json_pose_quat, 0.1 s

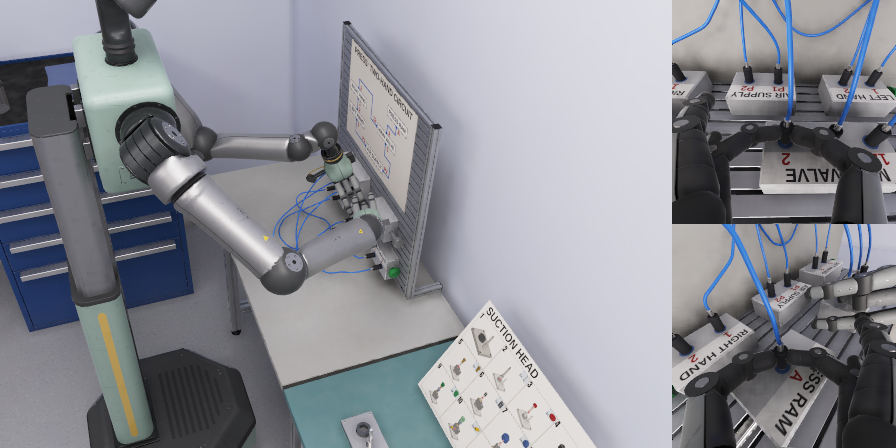R 628 -99 171, 36 71 -61, -1 66 75, 7, tips 0 -16 129, 23 78 145, 0 9 131, -23 78 145. L 629 59 168, 36 3 -93, 3 100 4, 7, tips 0 15 130, 23 -77 146, 0 -10 131, -23 -77 146. Base. Camera -17 -1386 1427, 29 69 -66, 93 -36 4
{"right": {"position": [0.628, -0.099, 0.171], "rotation": [0.169, 0.069, 0.894, 0.409], "gripper": 0.007, "thumb": [0.000, -0.016, 0.129], "index": [0.023, 0.078, 0.145], "middle": [0.000, 0.009, 0.131], "ring": [-0.023, 0.078, 0.145]}, "left": {"position": [0.629, 0.059, 0.168], "rotation": [0.183, 0.020, 0.983, 0.017], "gripper": 0.007, "thumb": [0.000, 0.015, 0.130], "index": [0.023, -0.077, 0.146], "middle": [0.000, -0.010, 0.131], "ring": [-0.023, -0.077, 0.146]}, "base": [0.000, 0.000, 0.000]}

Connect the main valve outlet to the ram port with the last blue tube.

{"right": {"position": [0.637, -0.100, 0.173], "rotation": [0.171, 0.070, 0.894, 0.409], "gripper": 0.000, "thumb": [0.000, -0.002, 0.120], "middle": [0.000, -0.012, 0.116], "ring": [-0.023, 0.078, 0.146]}, "left": {"position": [0.636, 0.058, 0.169], "rotation": [0.184, 0.021, 0.982, 0.017], "gripper": 0.000, "thumb": [0.000, 0.000, 0.121], "index": [0.023, -0.078, 0.145], "middle": [0.000, 0.012, 0.116], "ring": [-0.023, -0.078, 0.145]}}
